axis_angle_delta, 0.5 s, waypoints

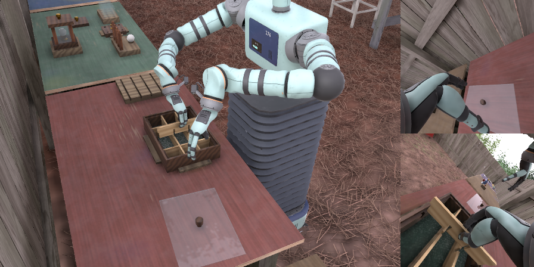R 462 39 103, 0 7 -100, 7 99 7, 0, tips 14 33 104, 19 46 104, 5 46 105. L 535 325 233, 0 0 -100, -81 -58 0, 81, tips 13 10 103, 18 -89 104, 3 -90 105. Base. Camera 912 1065 922, -36 -70 -61, -89 46 0

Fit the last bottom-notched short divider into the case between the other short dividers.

right position: 0.0 0.0 -0.5; rotation: -0.03 -0.29 -0.96 0.1; gripper: 0.0; thumb: 0.3 2.1 -1.0; index: -0.2 -1.3 -0.7; middle: -0.1 -0.9 -0.4
left position: 0.0 0.1 0.0
